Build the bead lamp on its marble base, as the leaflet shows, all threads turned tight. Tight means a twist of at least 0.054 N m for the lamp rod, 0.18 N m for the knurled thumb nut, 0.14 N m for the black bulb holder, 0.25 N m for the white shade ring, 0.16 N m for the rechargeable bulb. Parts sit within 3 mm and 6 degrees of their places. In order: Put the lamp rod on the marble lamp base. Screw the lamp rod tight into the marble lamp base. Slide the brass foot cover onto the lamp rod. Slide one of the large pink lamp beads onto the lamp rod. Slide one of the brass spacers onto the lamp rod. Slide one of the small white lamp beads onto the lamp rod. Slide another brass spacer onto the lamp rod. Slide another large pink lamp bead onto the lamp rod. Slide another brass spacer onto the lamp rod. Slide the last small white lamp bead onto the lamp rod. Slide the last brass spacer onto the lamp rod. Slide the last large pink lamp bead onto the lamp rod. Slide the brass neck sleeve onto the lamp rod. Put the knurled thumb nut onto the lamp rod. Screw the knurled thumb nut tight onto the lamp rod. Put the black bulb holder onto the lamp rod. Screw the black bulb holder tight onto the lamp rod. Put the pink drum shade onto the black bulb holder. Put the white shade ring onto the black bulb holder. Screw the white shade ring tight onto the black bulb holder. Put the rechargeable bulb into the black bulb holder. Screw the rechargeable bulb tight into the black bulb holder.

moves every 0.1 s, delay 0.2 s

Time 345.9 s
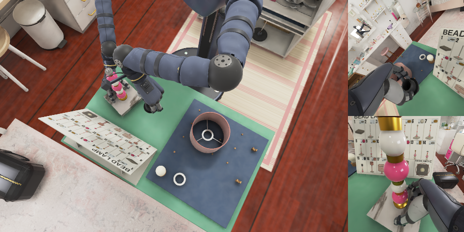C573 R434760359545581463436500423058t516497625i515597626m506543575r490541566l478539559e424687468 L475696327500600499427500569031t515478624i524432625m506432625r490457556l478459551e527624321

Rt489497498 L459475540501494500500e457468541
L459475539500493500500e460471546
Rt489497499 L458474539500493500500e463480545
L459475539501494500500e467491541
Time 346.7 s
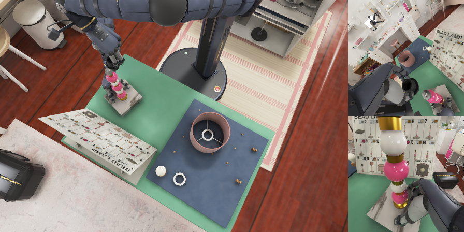C573 R434760359545581463436500423058t516497625i515597625m506543575r490541566l478539559e424687468 L444675358500600500416501555031t515478624i524432625m506432625r490457556l478459551e497608351

Ri499501499 L497514500
hold
hold
Rt488496498
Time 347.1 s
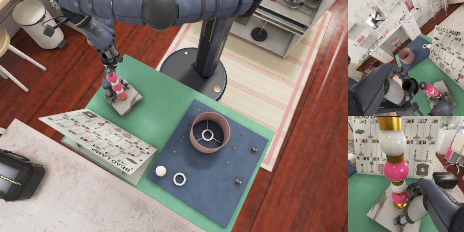C573 R434760359545581463436500423059t516497625i515597625m506543575r490541566l478539559e424687468 L440678362500600500416500554031t515478624i524432625m506432625r490457556l478459551e492615354

L499502499
hold
Rt488495497i498501500 L499502498
L496502493
L493503487e499507497
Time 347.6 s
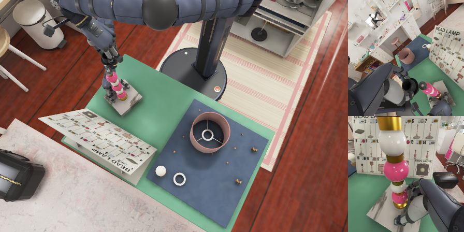C573 R434760359545581463436500423059t516497625i515597625m506543575r490541566l478539559e424687468 L440678362500600500416500554031t515478624i524432625m506432625r490457556l478459551e492615354

Ri499501500 L492504486e498510496
L493506488e499509497
Rt488495498 L496507494
L498508498
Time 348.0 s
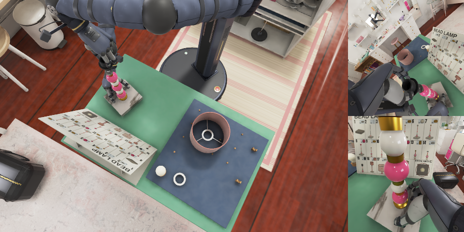C573 R434760359545581463436500423059t516496624i515597625m506543575r490541566l478539559e424687468 L438679357500600500416500554031t515478624i524432625m506432625r490457556l478459551e491618353

L498507499
L499507499
hold
Ri499502500
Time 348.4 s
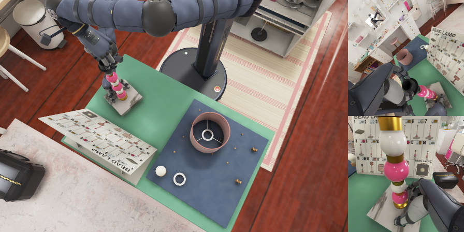C573 R434760359545581463436500423059t516496624i515597625m506543575r490541566l478539559e424687468 L437681357500600500416500554031t515478624i524432625m506432625r490457556l478459551e491620353

hold
hold
L499505499501522500500e507481500
Rt487494497 L499505499501545500500e515471494
L499504499500555500500e521475485
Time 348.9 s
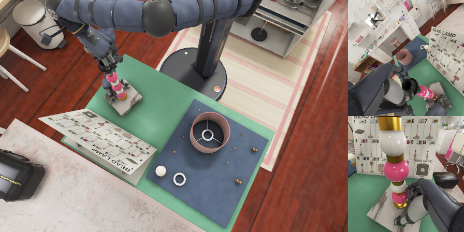C573 R434760359545581463436500423059t516497624i515598626m506543575r490541566l478539559e424687468 L437681357500600500417500556031t516478624i524432625m506432625r490457556l478459551e491620353

Ri499500499 L499504498500556500500t500480495i498510497m500510496e525485476
L498505498500557500500e529488473
L498504499500557500500e533489472
Ri499499500 L499504499500556499500e536493470
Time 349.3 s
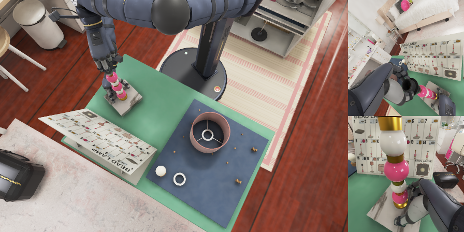C573 R434760359545581463436500423060t516496624i515599625m506543575r490541566l478539559e424687468 L437681356499600500482500598031t516478624i524432625m506432625r490457556l478459551e499611347

L499504499500556499500e539498468
Ri499498500 L499504500500556500500e542504467
L499504500501556500500e542509469
Rt487494497 L499504499501553500500e538512474
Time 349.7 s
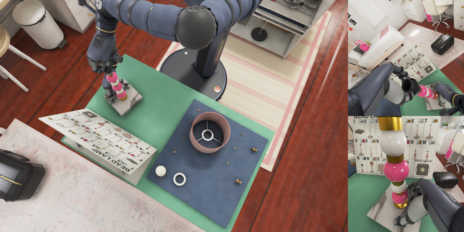C573 R434760359545581463436500423060t516496624i515599625m506543575r490541566l478539559e424687468 L437681356500600500560500580031t515478624i523432625m506432625r490457556l478459551e513608335

Ri500498501 L499504499500549501500e532514479
Ri500497501 L499504500500545501500
L499504499500541500500
Rt487495498 L499504499501538500500
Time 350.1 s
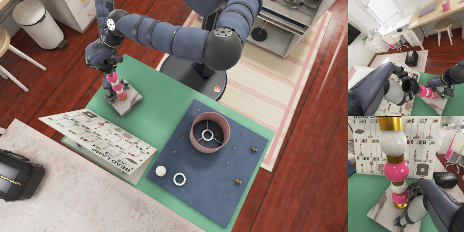C573 R434760359545581463436500423060t516496624i515598625m506543575r490541566l478539559e424687468 L437681357500600499598500518031t515478624i523432625m506432625r490457556l478459551e528612324

Rt486496498 L499504499501538500500e504532489
L499504499501539500500e498539491
Rt486496497 L499504499501541500500e492535496
L499504499500544500500e481526503
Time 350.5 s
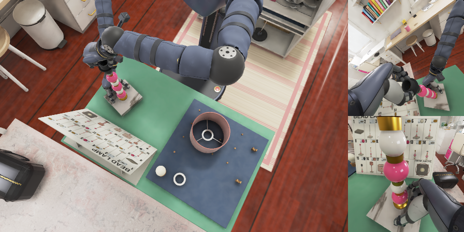C573 R434760359545581463436500423060t516496625i515598625m506543575r490541566l478539559e424687468 L437681357500600499593499462031t515478624i523432625m506432625r490457556l478459551e532622319

Rt486496497 L499504500500548500500e472521509
Ri500497501 L499504499501552500500e463519515
L499504499501555499500e455513523
Ri499496501 L499504499500556499500e451505530
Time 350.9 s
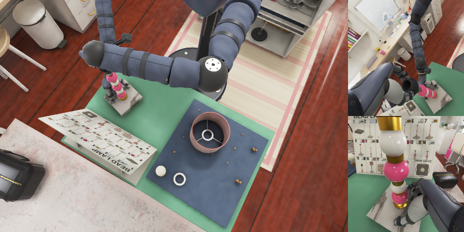C573 R434760359545581463436500423060t516496624i515598625m506543575r490541566l478539559e424688468 L437681357500600499550499413031t516478624i523432625m506432625r490457556l478459551e525634320

L499504500500556500500e451500535
L499504499500556500500e453498539
L500504499500555499500e459495541
L499504500500550499500e466481540
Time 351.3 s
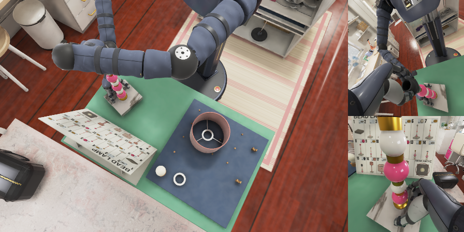C573 R434760359545581463436500423060t516496624i515598626m506543575r490541566l478539559e424688468 L437681357499600500471499404031t516478624i523432625m506432625r490457556l478459551e506638331

L499504500500541499500e475469536
Rt486497498 L499503499499535499500e481467534
L499503498499530499500e486474529
L499503499500519499500
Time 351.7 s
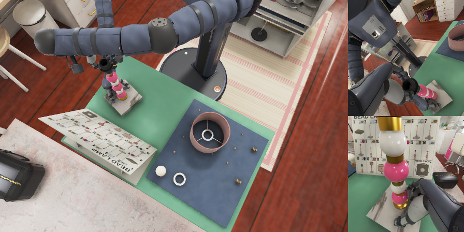C573 R434760359545581462436500423060t516496624i515597626m506543575r490541566l478539559e424688468 L437681357499600500418500443031t516478624i523432625m506432625r490457556l478459551e492631347

hold
hold
Rt487497497 L499503499
Lt499486497i499506499m500507498
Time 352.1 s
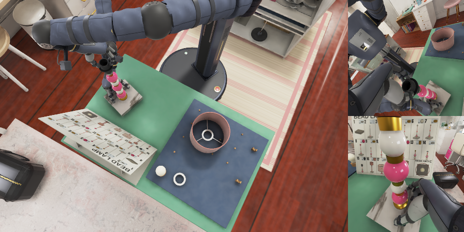C573 R434760359545581463436500423060t516496625i515597626m506543575r490541566l478539559e424687468 L438681357500600500407500463031t516478624i523432625m506432625r490457556l478459551e489625354

Lt500496500i500502500m500502500
Ri500496500 L498503499500499500500t500501500i500499500m500499500
Lt500502500i500498500m500498500
L498503499500494500500t500503500i500497500m500497500
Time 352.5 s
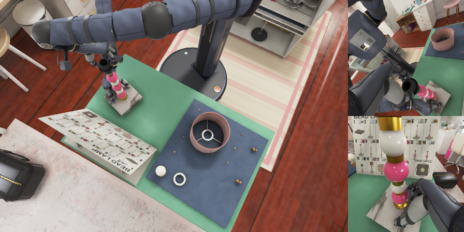C573 R434760359545581462436500423060t516496624i515598626m506543575r490541566l478539559e424687468 L438681357500600500407500463032t515479624i524431625m506431625r490457556l478459551e489625354

L498503499500474500500t500503500i500497500
L499502499500454500500t500501500m500498500e520507468
Rt486498498 L500502498501445500500
Rt486499499i499496501 L500502498501444500500i500499500m500498500r500501502l500501501e541509452
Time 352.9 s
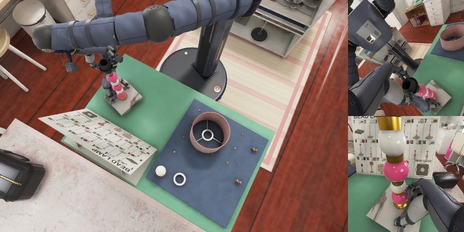C573 R434760359545581462436500423060t516496624i515597625m506543575r490541566l478539559e424687468 L437682357500600499426499433039t515482624i524427625m506428625r490457556l478459551e492626348

L500501499500444500500i500498500r500504503l501503503
Rt486500498 L499500499500443501500r500502506l501502505e551503457
L499499499501443501500r500501504
Ri499497501 L499500499501444501500m501499500r500500503l500500503e550487473
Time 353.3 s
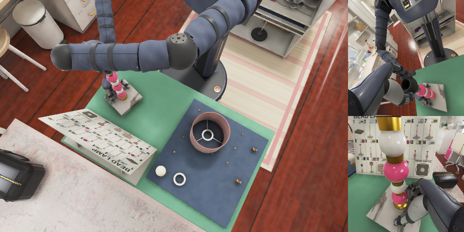C573 R434760359545581463436500423059t516496625i515597625m506543575r490541566l478539559e424687468 L437682357501600499489499401040t515481624i524426625m506426625r490459558l479461553e505629333

L499501499501446501500r500500502e542473484
Rt487500499 L499501500500448501500r500500502l500500502
L499501500500454501500r500500502
L499501501501459501500r500500502l501500502e513454513
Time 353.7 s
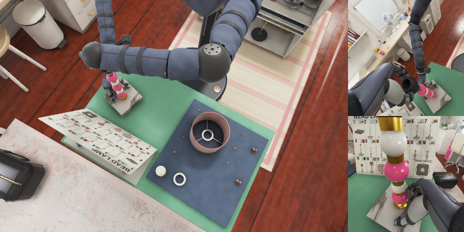C573 R434760359545581462436500424060t515496624i515597626m506543575r490541566l478539559e424688468 L437682356501600500565499424041t515481624i524425625m507425625r490460562l478461557e524624322

Ri499497500 L499502500500463501500r500500502
L499502500500468500500r500500502
L499502500500473500500l500500501e488448542
L499501499500476500500e485454545
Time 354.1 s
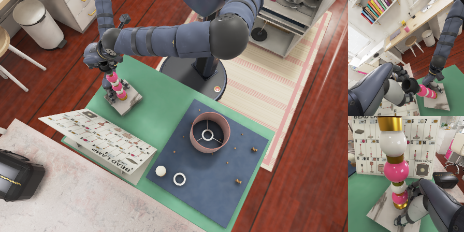C573 R434759359545581463436500423059t515496625i515597626m506543575r490541566l478539559e424687468 L437682357500600500597500478041t515481624i524425625m507425625r490460565l479461559e529600330

Rt487499498 L499501499500476500500e489469535
Rt488499498 L500502500500475500500e491483523
L499503499500471500500e492491516
L498502499500468500500e492499507
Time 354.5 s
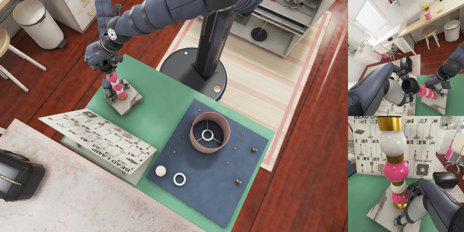C573 R434760359545581463436500423059t516496625i515597625m506543575r490541566l478539559e424687468 L437682357500600500599500513041t515481624i524425625m507425625r490460566l479461560e523586345

L498502500500466500500e491507499
L498502499500458500500e485515495
L498502499500450500500e476524494
L498502500500445500500e469533495
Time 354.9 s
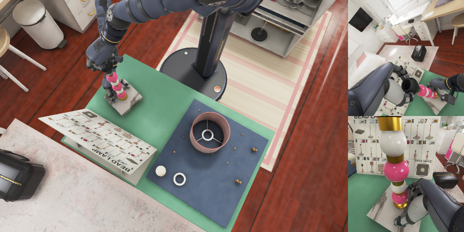C573 R434760359545581463436500423059t516496624i515597625m506543575r490541566l478539559e424687468 L437681357500600500584500554041t515481624i524425625m507425625r490460566l479461560e520587347

L499503500501444500500e466540496
L499503499501444499500e466538503
L500503499501443499500
L500503500500443499500
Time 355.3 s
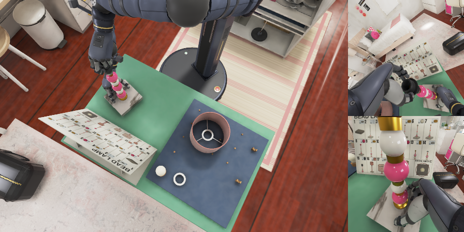C573 R434760359545581463436500423060t516496624i515597625m506543575r490541566l478539559e424687468 L437681356499600500509500600041t515481624i524425625m507425625r490460566l479461560e505604345

Rt489499498 L499503501500444499500
L498503500501444499500
Rt489499499 L498503499501446500500e480532509
L499502499500463500500
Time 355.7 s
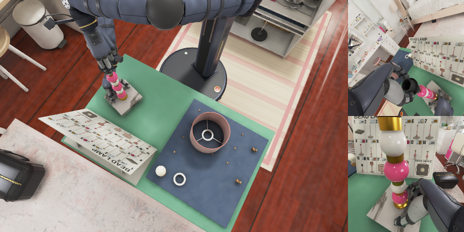C573 R434760359545581463436500423060t516496624i515597625m506543575r490541566l478539559e424687468 L437681357500600500440500580041t515481624i524425625m507425625r490460566l479461560e495611351

L500503499500485500500
Rt488500499
Ri499498500 L499502499
Lt500497500i500503500m500503500
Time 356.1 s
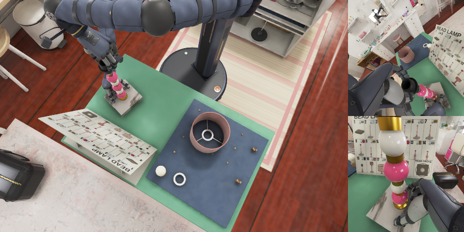C573 R434760359545581463436500423059t516496625i515597625m506543575r490541566l478539559e424687468 L437681357499600500412500547041t515481624i524425625m507425625r490460566l479461560e490620354

Lt500495500i500505500m500505500
Lt500495500i500505500
L499502499500501499500t500496500i500505500m500505500
Lt500495499i500502499m500502499
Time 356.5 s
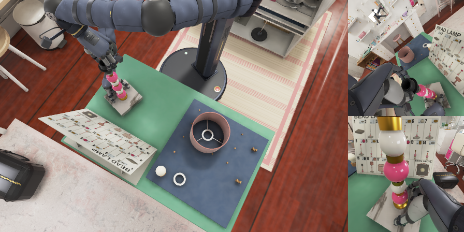C573 R434760359545581463436500423059t516496625i515597625m506543575r490541566l478539559e424687468 L437681357499600500412500547035t515479624i524428625m507428625r490460566l479461560e490620354

L499502499500501500500t501488497i499505498m499505498r500500497l500500498
Rt488499498 L499502499500503500500t501480495i499509498m499508497l501500497
L499502499500520500500m499509497r500500497e506486498
Ri499498501 L499502499500541500500t501481495i499510498m500510497r500500497l501499497e513474495
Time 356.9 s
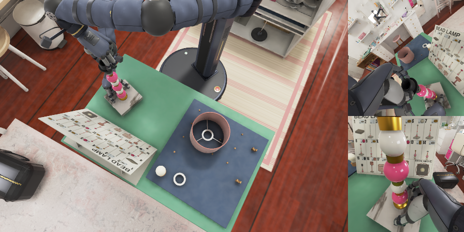C573 R434760359545581463436500423059t516496625i515597625m506543575r490541566l478539559e424687468 L437682357500600500413500549032t515477624i524430625m506429625r490460564l479461559e490620354

Rt488500498 L500501499500552500500r500500497
L500502499500555500500r500500497l500500498
L499502498501556500500r500500497l500500498
L499502498500556500500
